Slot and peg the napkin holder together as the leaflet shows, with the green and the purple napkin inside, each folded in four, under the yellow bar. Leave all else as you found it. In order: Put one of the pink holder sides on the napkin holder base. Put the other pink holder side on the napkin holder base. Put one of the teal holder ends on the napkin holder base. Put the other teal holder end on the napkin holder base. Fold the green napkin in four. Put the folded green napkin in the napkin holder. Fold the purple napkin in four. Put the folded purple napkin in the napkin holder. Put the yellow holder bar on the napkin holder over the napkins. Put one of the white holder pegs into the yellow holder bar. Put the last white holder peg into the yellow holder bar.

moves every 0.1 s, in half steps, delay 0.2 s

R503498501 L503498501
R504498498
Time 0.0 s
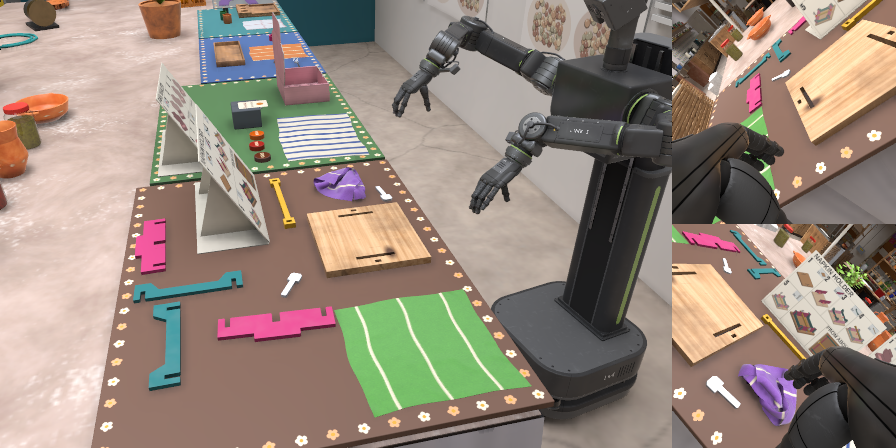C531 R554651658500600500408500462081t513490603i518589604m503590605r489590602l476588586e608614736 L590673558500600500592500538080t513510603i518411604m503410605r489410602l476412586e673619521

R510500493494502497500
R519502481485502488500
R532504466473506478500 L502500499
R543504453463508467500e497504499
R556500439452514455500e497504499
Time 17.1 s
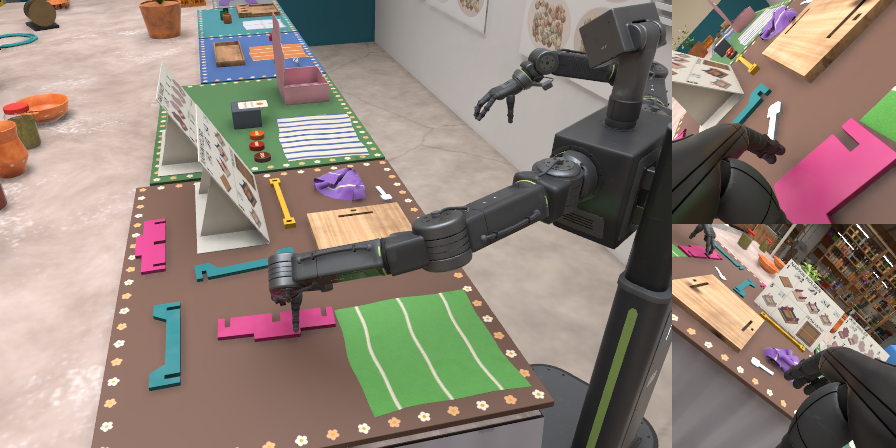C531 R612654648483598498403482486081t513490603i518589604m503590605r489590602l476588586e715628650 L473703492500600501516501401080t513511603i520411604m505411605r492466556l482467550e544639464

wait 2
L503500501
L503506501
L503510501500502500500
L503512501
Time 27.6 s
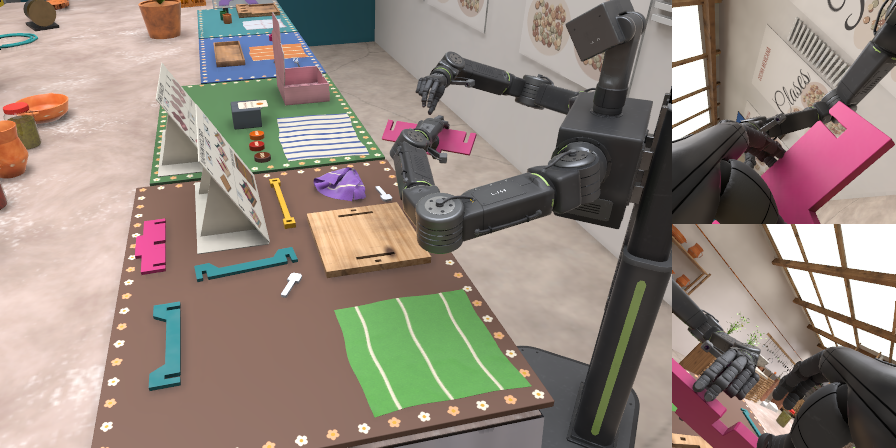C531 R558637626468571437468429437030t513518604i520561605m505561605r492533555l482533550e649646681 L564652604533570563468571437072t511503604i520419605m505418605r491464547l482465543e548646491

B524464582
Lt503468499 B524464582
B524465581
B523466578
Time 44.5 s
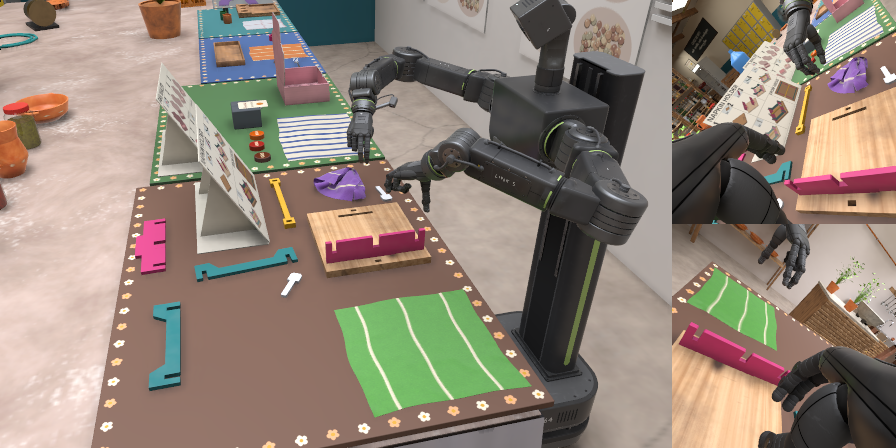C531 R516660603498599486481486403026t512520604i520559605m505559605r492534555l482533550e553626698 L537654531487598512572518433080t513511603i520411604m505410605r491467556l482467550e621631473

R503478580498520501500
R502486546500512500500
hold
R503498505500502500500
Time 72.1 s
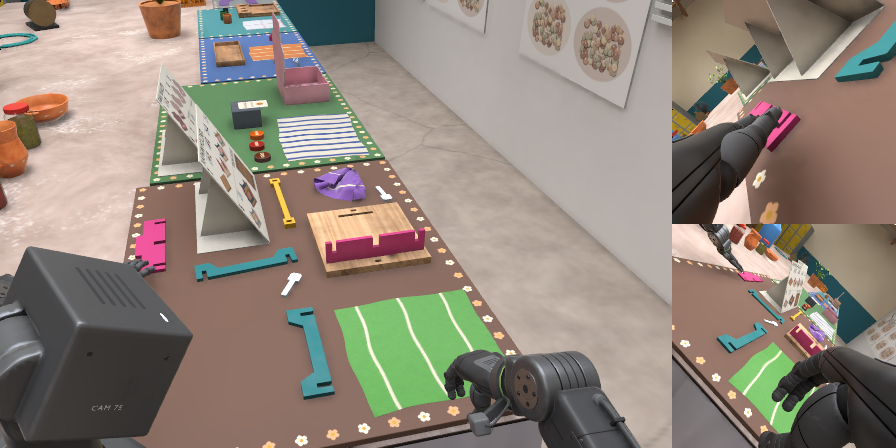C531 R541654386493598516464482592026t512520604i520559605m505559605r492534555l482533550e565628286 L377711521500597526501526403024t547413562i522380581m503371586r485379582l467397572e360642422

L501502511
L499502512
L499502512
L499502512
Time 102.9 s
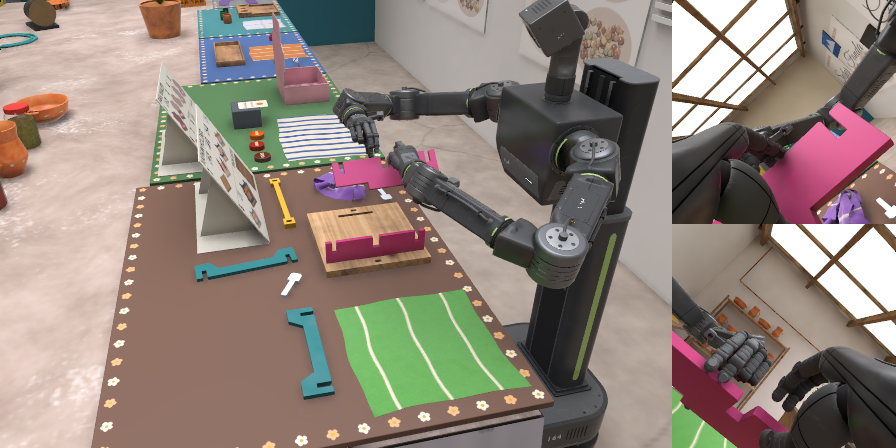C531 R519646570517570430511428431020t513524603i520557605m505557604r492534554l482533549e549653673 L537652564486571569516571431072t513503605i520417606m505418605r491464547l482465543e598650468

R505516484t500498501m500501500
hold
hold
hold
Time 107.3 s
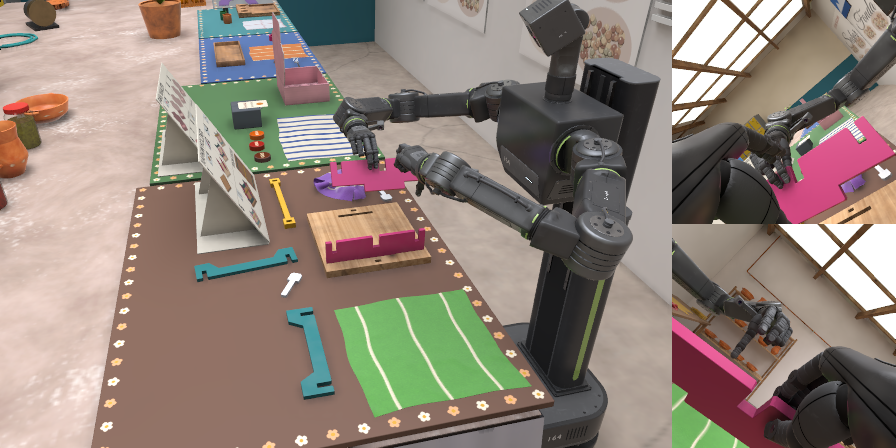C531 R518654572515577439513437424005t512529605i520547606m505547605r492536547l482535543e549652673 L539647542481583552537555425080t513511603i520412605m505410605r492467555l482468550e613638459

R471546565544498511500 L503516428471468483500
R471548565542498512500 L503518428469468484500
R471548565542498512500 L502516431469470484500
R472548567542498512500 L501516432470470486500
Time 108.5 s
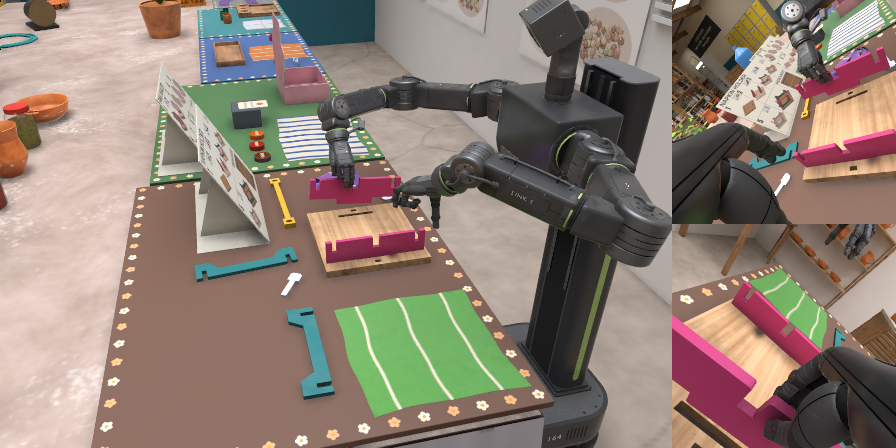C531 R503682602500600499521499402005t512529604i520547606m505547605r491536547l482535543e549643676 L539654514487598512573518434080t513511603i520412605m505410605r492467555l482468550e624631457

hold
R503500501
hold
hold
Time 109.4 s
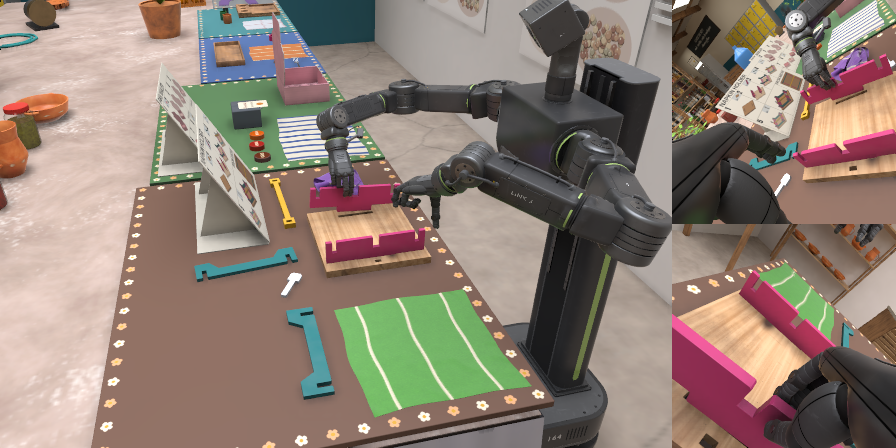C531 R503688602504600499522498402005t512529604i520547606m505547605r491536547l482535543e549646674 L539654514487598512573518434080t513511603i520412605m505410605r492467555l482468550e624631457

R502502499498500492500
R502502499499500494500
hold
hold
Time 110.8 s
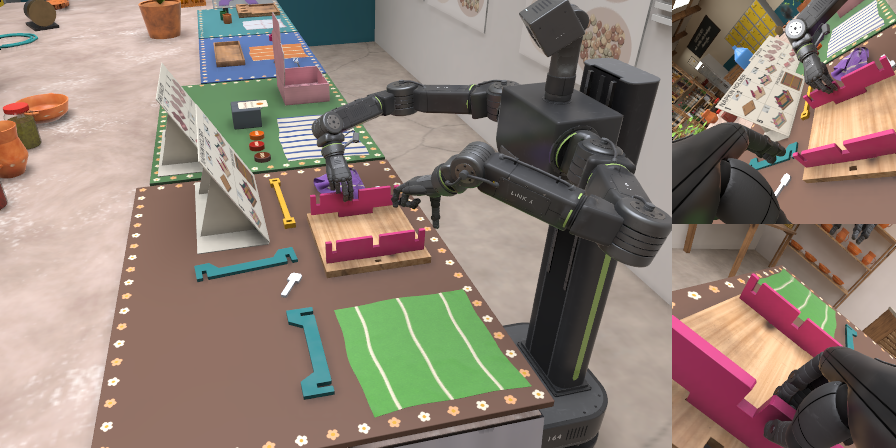C531 R503691602510599498522495403005t512529604i520547606m505547605r491536547l482535543e548645672 L539654514487598512573518434080t513511603i520412605m505410605r492467555l482468550e624631457

R503512501
R503512501
R503514501
R503514501
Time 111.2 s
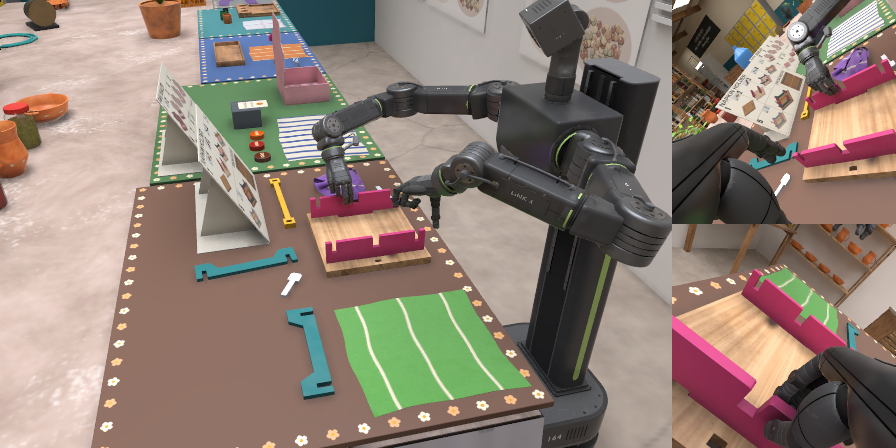C531 R503694602510599498522495403005t512529604i520547606m505547605r491536547l482535543e548647672 L539654514487598512573518434080t513511603i520412605m505410605r492467555l482468550e624631457

hold
hold
R501498502
hold
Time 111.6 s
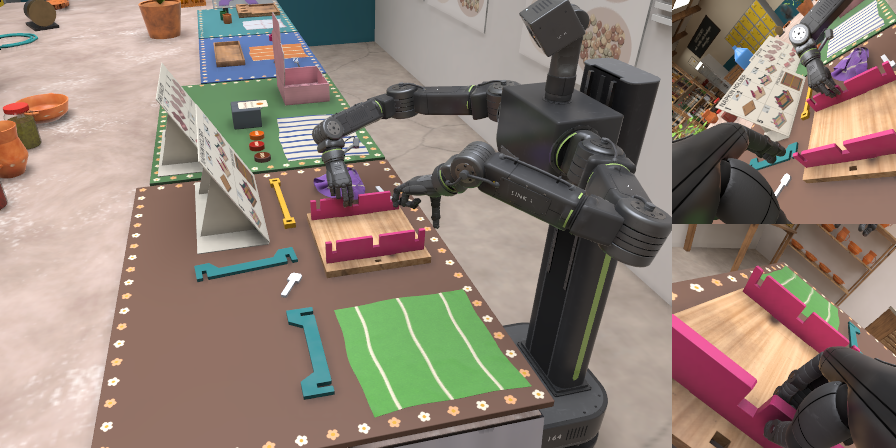C531 R503695602510599497522495403005t512529604i520547606m505547605r491536547l482535543e548647672 L540654514487598512573518434080t513511603i520412605m505410605r492467555l482468550e624631457

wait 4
Rt501508498i499495498m500497499
Rt499500500i500499500m500499500
Rt500499500i500501500m500501500
Rt500499500i500502500m500502500
Rt500499500i500503500m500503500
Rt500498500i500503500m500503500
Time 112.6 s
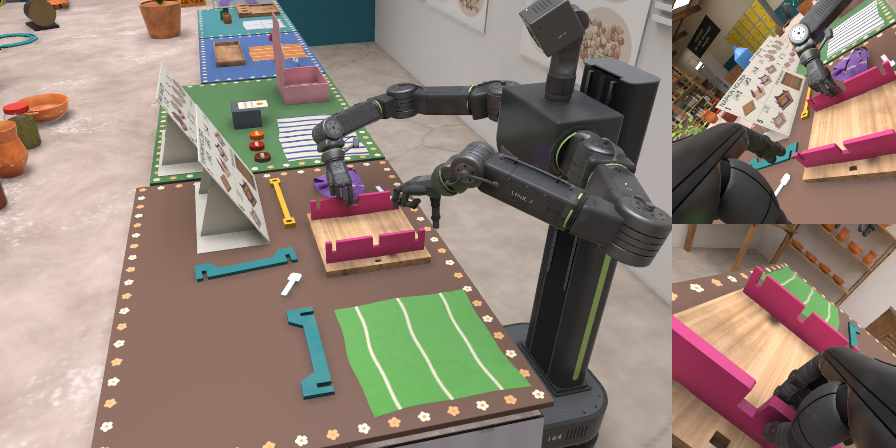C531 R503695602510599498522495403008t512527605i520548606m505548606r491536547l482535543e548647672 L540654514487598512573518434080t513511603i520412605m505410605r492467555l482468550e624631457

R502498499t500492500i500510500m500508500r500498502l500499503
Rt501493500m500508500r500499503
Rr500498506l501498505
Rl500500503
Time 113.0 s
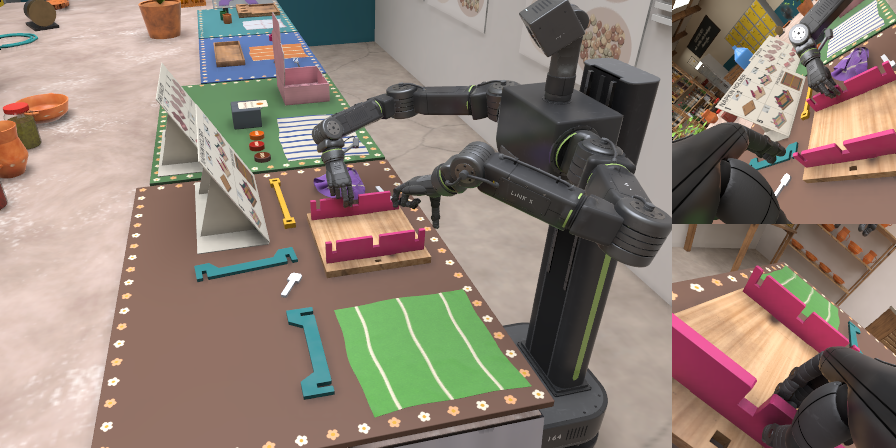C531 R503695602510599498522495403015t512525605i520552606m505552605r491536548l481535543e548647672 L539654514487598512573518434080t513511603i520412605m505410605r492467555l482468550e624631457

Rr500500503
Ri500500499r500500502l500500501
R503484501
R503458501r500500502
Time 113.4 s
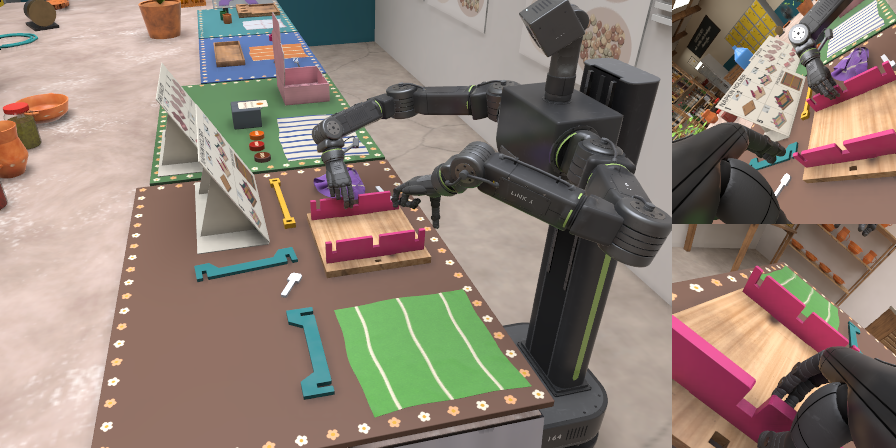C531 R503695602510599498522495403027t513520605i520559606m505558606r491534554l481534548e548647672 L539654514487598512573518434080t513511603i520412605m505410605r492467555l482468550e624631457

R504426503l501500501e497464504
R506398503498504501500e502444512
R514388506496514502500e512440528
R524396508495526503500
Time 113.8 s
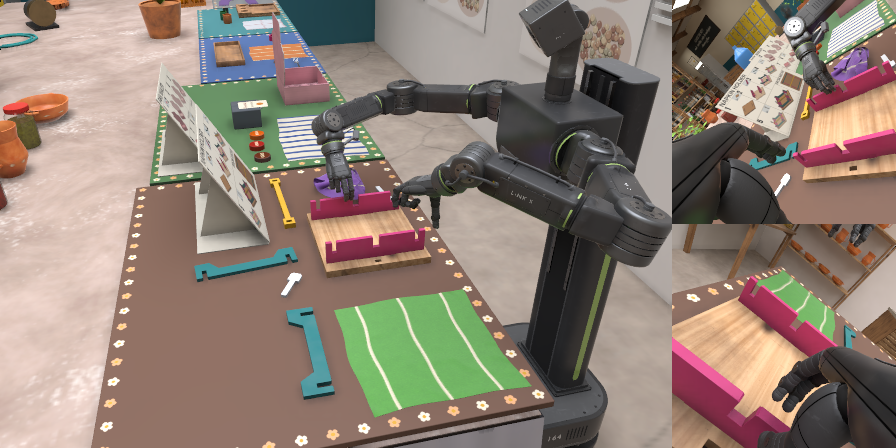C531 R503687602510599497522495403027t513520605i520559605m505558606r491534555l482533549e548645673 L539654514487598512573518434080t513511603i520412605m505410605r492467555l482468550e624631457

R533414512493536504500l500499501
R537430515492540506500
R540440515490542507500
R539444514490542507500
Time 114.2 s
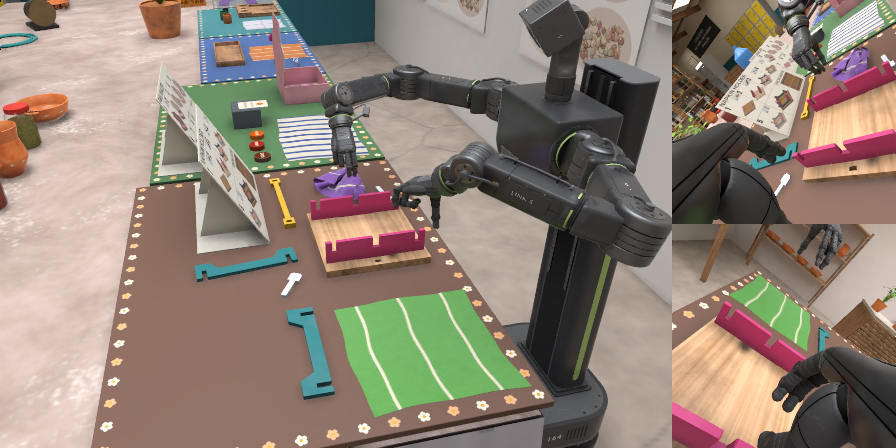C531 R507670603507600493506493400027t513520605i520559605m505558606r491534556l482533550e552636679 L540654514487598512573518434080t513511603i520412605m505410605r492467555l482468550e624631457

R540446513489542506500
R540448513489542506500
R537454510491538505500
R530462509493532504500
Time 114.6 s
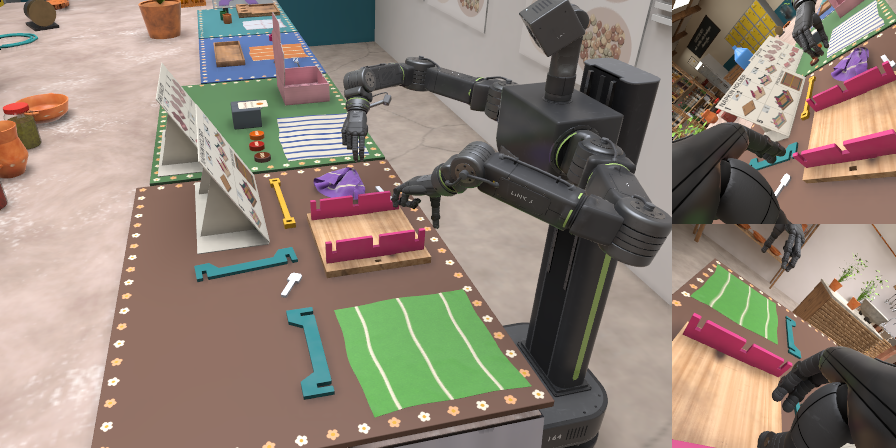C531 R514659606498599486478486403027t513520605i520559605m505558606r491534556l482533550e563632692 L539654514487598512573518434080t513511603i520412605m505410605r492467555l482468550e624631457

R521474505495522503500
R511486503
hold
hold
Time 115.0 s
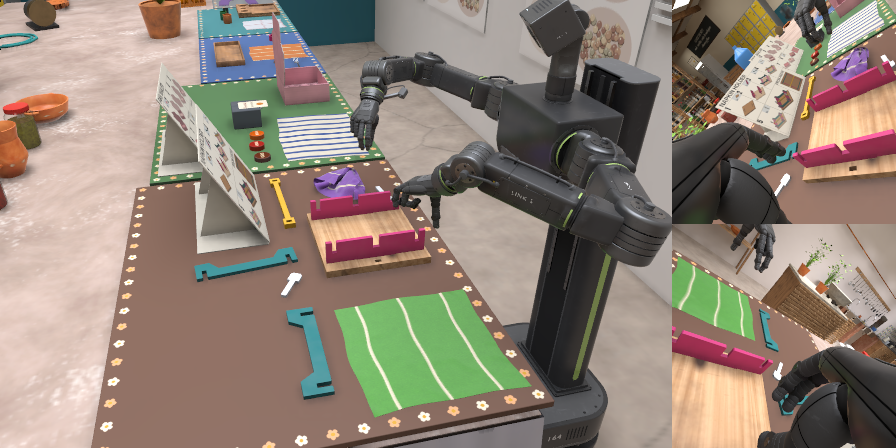C531 R518654607494598483463482409027t513520605i520559605m505558606r491534556l482533550e568631696 L540654514487598512573518434080t513511603i520412605m505410605r492467555l482468550e624631457

hold
L481510490499490498500t500495501i500506500m500506500
L458524476498480496500t500489501i500511500m500511500
L433540463499468494500t500488501i500512500m500512500
L416548456499460494500t500488500i500511500m500512500
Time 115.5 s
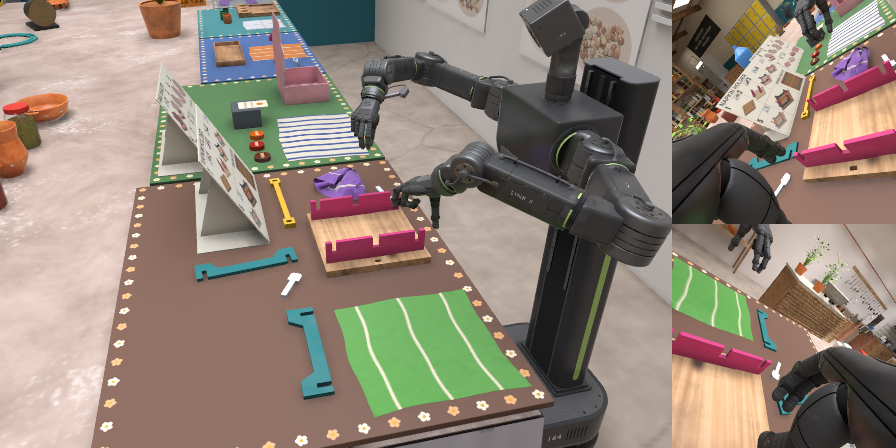C531 R518654607494598483463482409027t513520605i520559605m505558606r491534556l482533550e568631696 L538655513487599511575517436080t513508604i519416605m505413605r492467555l482468550e622631457

L407554451496454493500t500495500i500506500m500505500
L404556451496454493500t500495500i500504500m500505500
L405560448496452493500t500495500m500502500e432506524
L404562446496452493500t500486499i500506500m500506499r500499499l500499499e427506529
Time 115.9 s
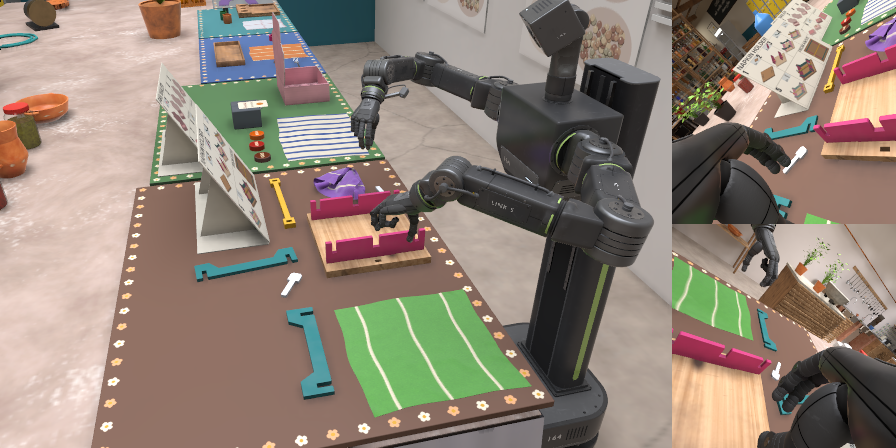C531 R518654607494598483463482409027t513520605i520559605m505558606r491534556l482533550e568631696 L525662507490599509587513452056t513496604i519428605m505426605r492467555l482468550e616632458

L403564447495452494500t500499500i500501500m500501500r500500501l500499500e424508535
L403568449495454494500t500502500i500499500m500501500e420512542
L403574449495454494500l500500501e419516549
L405576448495454496500
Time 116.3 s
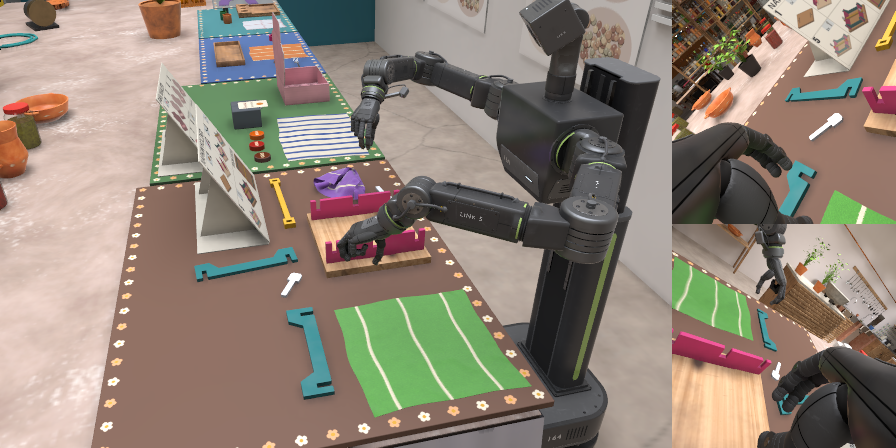C531 R518654607494598483463482409027t513520605i520559605m505558606r491534556l482533550e568630696 L508673497494600505597507478043t513487604i519432605m505430605r492466555l482467549e604633463

R503498501 L411578450495456496500
L421580456495460496500
L440576466496468497500
L459570478497478499500
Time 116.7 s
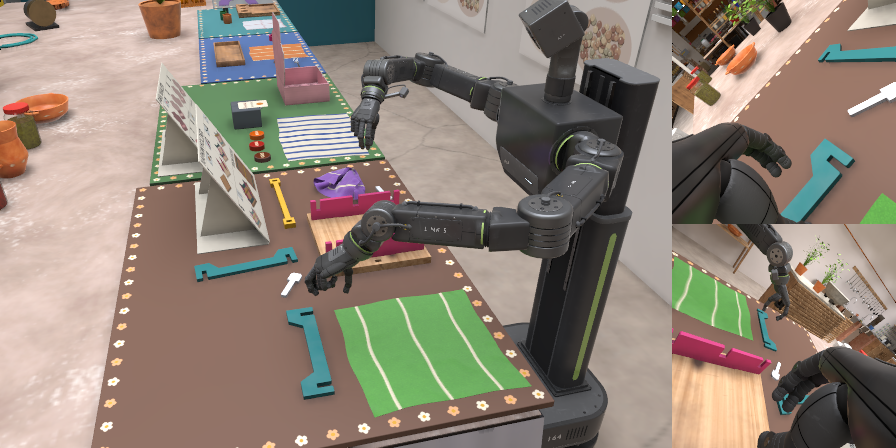C531 R518654607494598483463482409027t513520605i520559605m505558606r491534556l482533550e568631696 L490688487499600502600501508049t513492604i519430605m505429605r492467556l482467550e586638475

L480562488
L493556495
L499538498498498501500
hold
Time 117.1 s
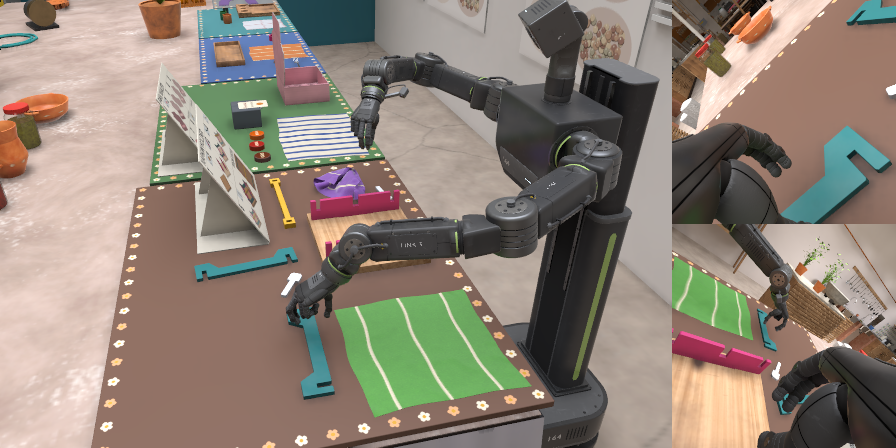C531 R518654607494598483463482409027t513520605i520559605m505558606r491534556l482533550e568631696 L483700484500600501598500520049t513492604i519430605m505429605r492467556l482467550e580644482

hold
hold
hold
L503502501t500498500i500501500
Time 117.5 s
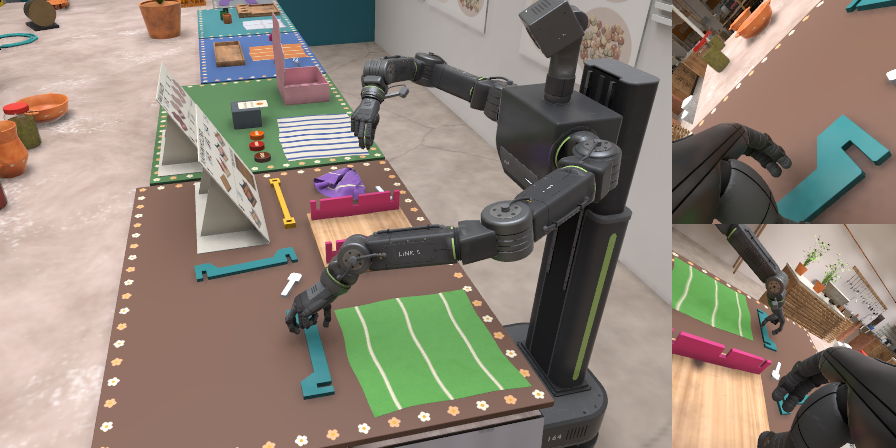C531 R518654607494598483463482409027t513520605i520559605m505558606r491534556l482533550e568631696 L482704483500600500598500520049t513492604i519430605m505429605r492467556l482467550e579646483

L503506501t500491500i500504500m500504500r500500499l500500499
L503510501t500497500i500502500m500502500l500501500
L503512501t500493500i500504500m500504500
L503512501t500502500i501500500m500501500
L503512501
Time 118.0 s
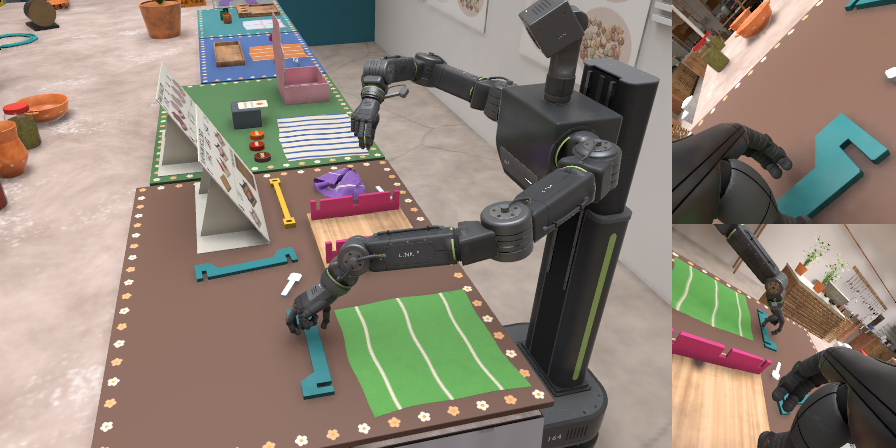C531 R518654607494598483463482409027t513520605i520559605m505558606r491534556l482533550e568631696 L482705484500600500598500520042t513487605i519432605m505432605r492467555l482467550e579647483

L504512500i500499500
L504512498t500502500
L504512498
L503512501
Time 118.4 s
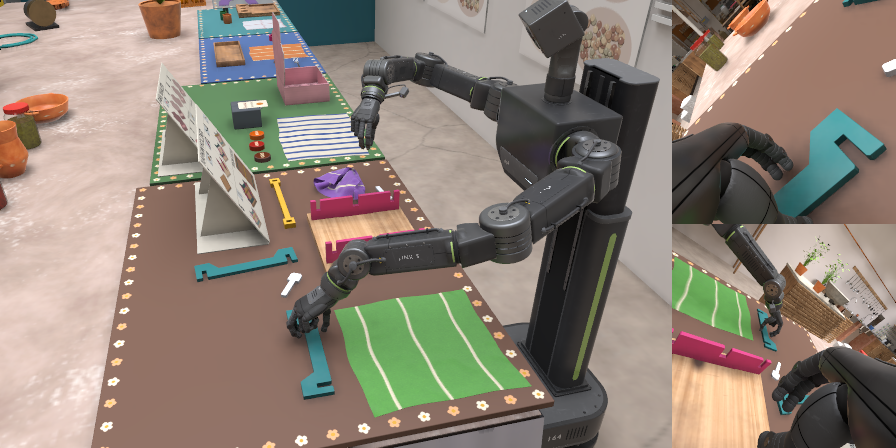C531 R518654607494598483463482409027t513520605i520559605m505558606r491534556l482533550e568631696 L482708484500600500598500520043t513488605i520432605m505433605r492467555l482468550e579648484

L503508501
L503498501
hold
hold
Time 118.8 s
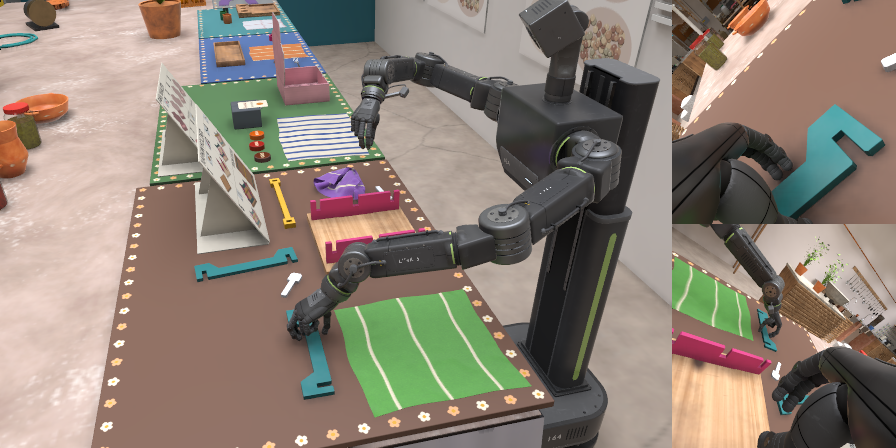C531 R518654607494598483463482409027t513520605i520559605m505558606r491534556l482533550e568631696 L482709484500600500598500520043t512488604i520432605m505433605r492467555l482468550e579649484

hold
Lm500499501
Lm500499500
Lt500495500i500504500m500504500
Li500505500m500505500
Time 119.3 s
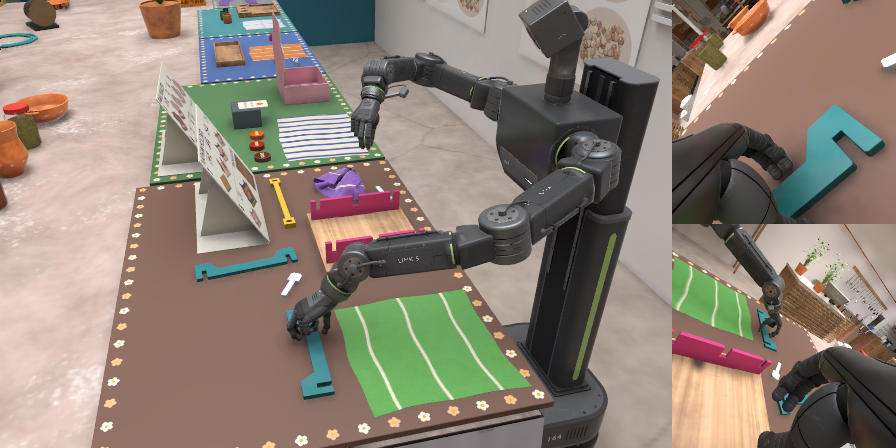C531 R518654607494598483463482409027t513520605i520559605m505558606r491534556l482533550e568631696 L482708484500600500598500520044t512489605i520432605m505433605r492467555l482468550e579648484

Lt500495500i500505500
Lt500495500i500505500m500505500
Lt500496500i500505500m500505500
Lt500496500i500505500m500505500
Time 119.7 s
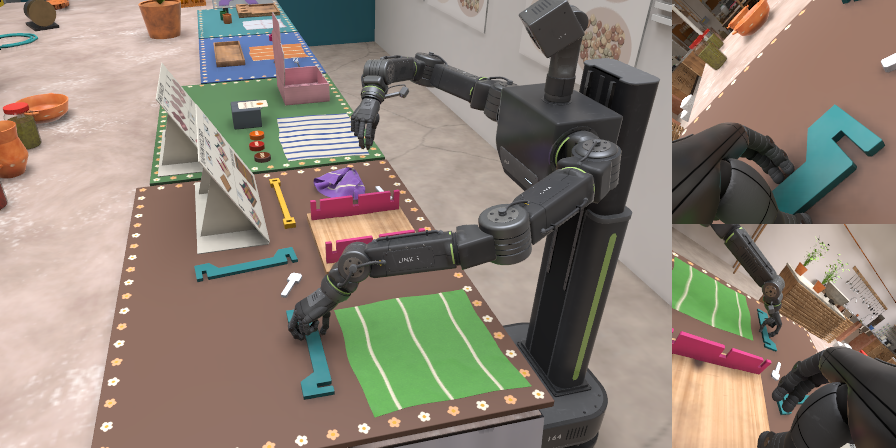C531 R518654607494598483463482409027t513520605i520559605m505558606r491534556l482533550e568631696 L482708484500600500598500520034t512485605i520437605m505437605r492467555l482468550e579648484

Lt500495500i500505500m500505500
Lt500499500i500505500m500505500
Lt501491498i500503499m500503499l501499499
Lt502480495i499507498m500508497r500499498l501499498
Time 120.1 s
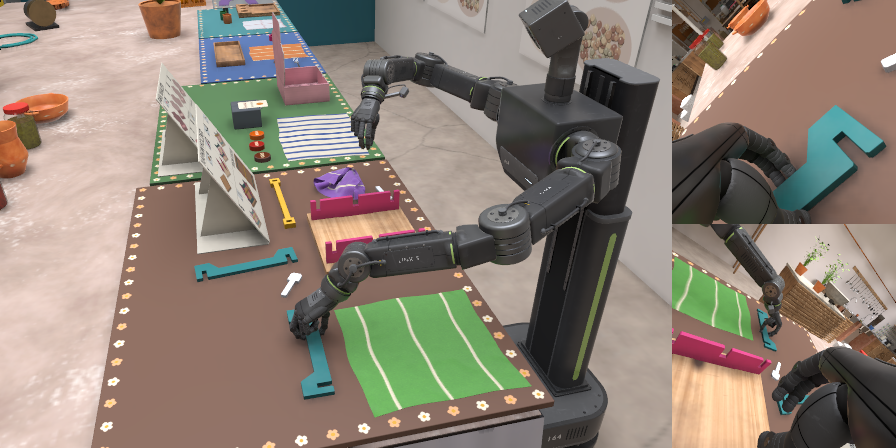C531 R518654607494598483463482409027t513520605i520559605m505558606r491534556l482533550e568631696 L482708484500600500598500520027t512482605i520443606m505443606r492467555l482468550e579648484

Lt503470489i498511496m499512494r500500497
Li498513496l500500498
Lt503471489i499515495m499514494r500500498l500500498
Lt502472490r500500498l500500498
Lr500500498l500500498
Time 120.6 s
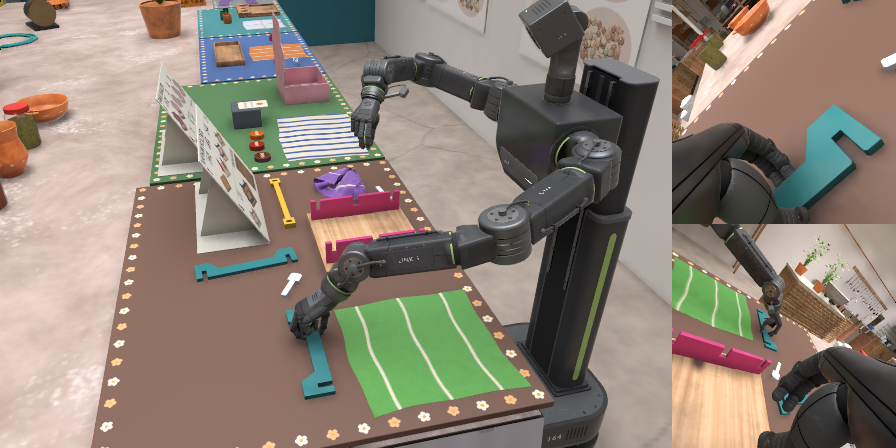C531 R518654607494598483463482409027t513520605i520559605m505558606r491534556l482533550e568631696 L482709484500600500598500520024t513479604i519443605m505443605r492466553l482467548e579648484

hold
Lr500500498l500499498
hold
hold
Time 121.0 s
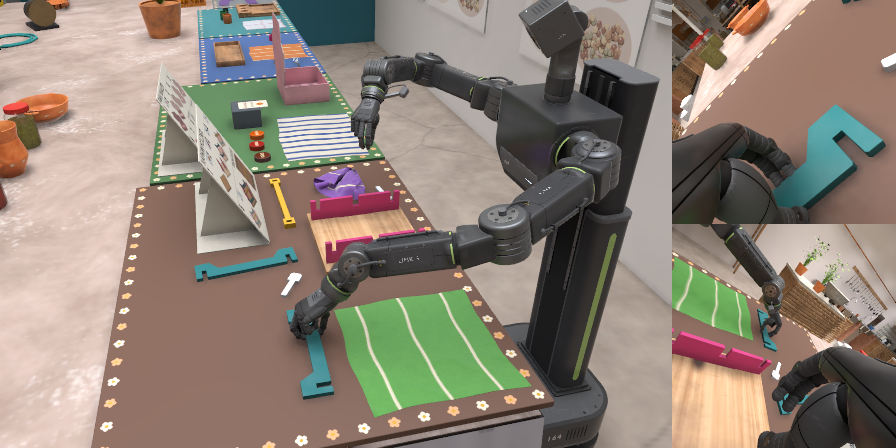C531 R518654607494598483463482409027t513520605i520559605m505558606r491534556l482533550e568631696 L482709484500600500598500520024t513480604i521443605m505443605r492467550l482466545e579648484

Lr499499499l500499498
L504498500
hold
Lt503472490r500499499
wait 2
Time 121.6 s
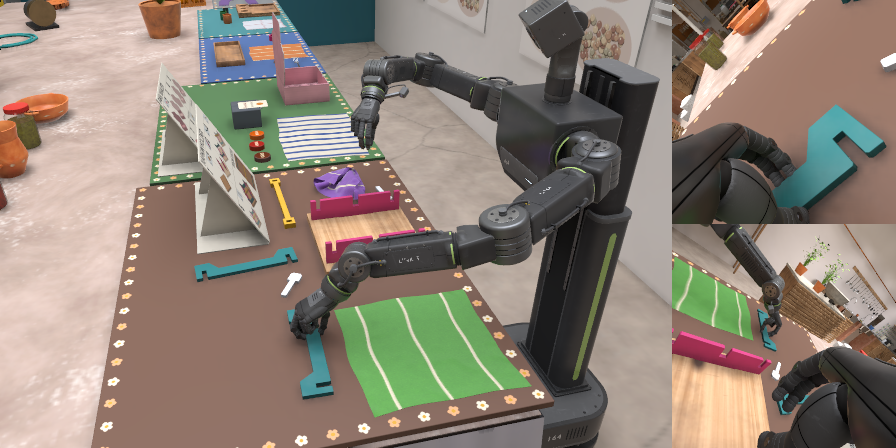C531 R518654607494598483463482409027t513520605i520559605m505558606r491534556l482533550e568631696 L482709484500600500598500520024t512480604i521443605m505443605r492465548l482465543e579648484

Rt500498500i500502500m500502500 L503474501
L506448503501502502500
L515426515503510505500
L526418532505518509500
L538414548507528514500
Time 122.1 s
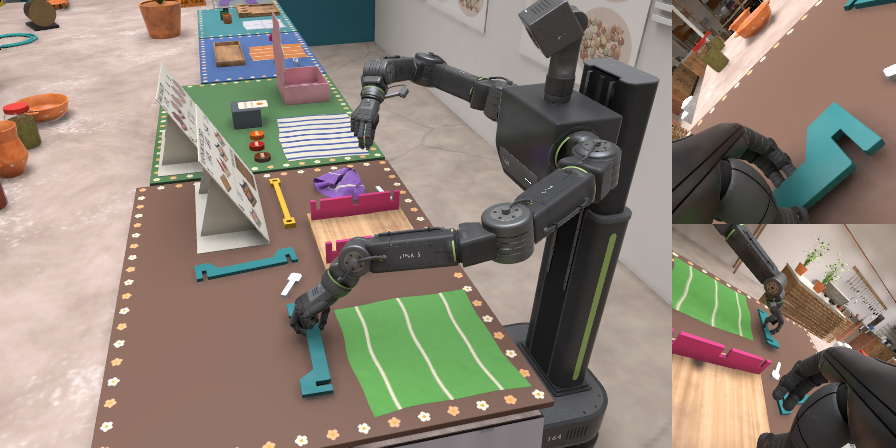C531 R518654607494598483463482409030t513518605i520561605m505560606r491534556l482533550e568631696 L483704484499600500598500520024t512480604i521443605m505443605r492465548l482465543e580647482

L547412559508534516500
L552412565509540518500e552472453
L553414567512542519500
L552418570512542519500
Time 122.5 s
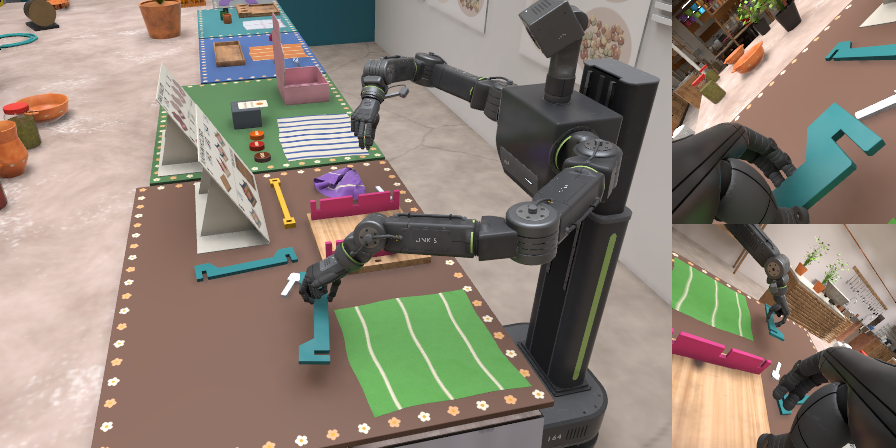C531 R518654607494598483463482409030t513518605i520561605m505560606r491534556l482533550e568631696 L489689492491600505600508503024t512480604i521443605m505443605r492465548l482465543e587642474

L552424570512542519500
L551428568512542519500
L553436567512542519500
L553442567512542519500
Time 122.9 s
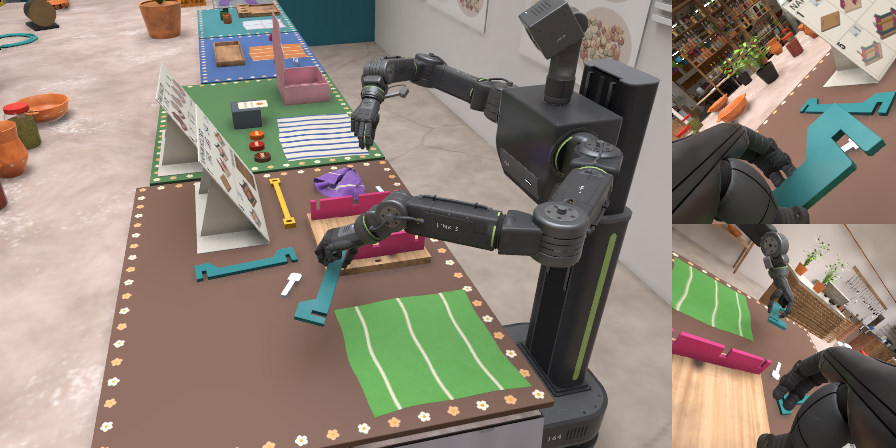C531 R518654607494598483463482409030t513518605i520561605m505560606r491534556l482533550e568632696 L498674506481597515595522477024t512480604i521443605m505443605r492465548l482465543e598638466

R502496499 L551446568513542520500
R501484493494494501500 L551452568513542520500
R501468484485486501500 L551456568512542519500e514506493
R499452476477478503500 L551458568510542520500
